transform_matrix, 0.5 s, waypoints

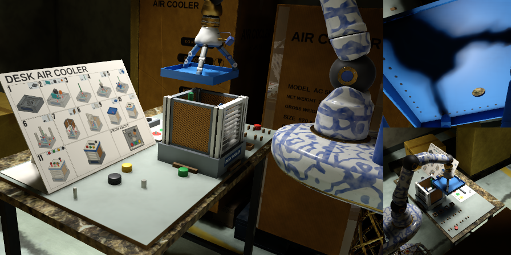R 506 -3 251, 3 2 -100, 70 71 3, 142, tips 0 -104 130, 85 48 139, -87 47 137. Base. Camera -36 998 437, 48 -82 -32, -85 -52 6
matrix: -0.715 0.699 0.026 0.506 0.699 0.715 0.017 -0.003 -0.007 0.030 -1.000 0.251; gripper: 0.142; thumb: 0.000 -0.104 0.130; index: 0.085 0.048 0.139; middle: -0.087 0.047 0.137
base: 0.000 0.000 0.000

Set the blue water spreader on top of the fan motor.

matrix: -0.709 0.705 0.018 0.429 0.705 0.709 0.022 0.097 0.002 0.029 -1.000 0.256; thumb: 0.000 -0.130 0.102; index: 0.105 0.060 0.112; middle: -0.115 0.070 0.094
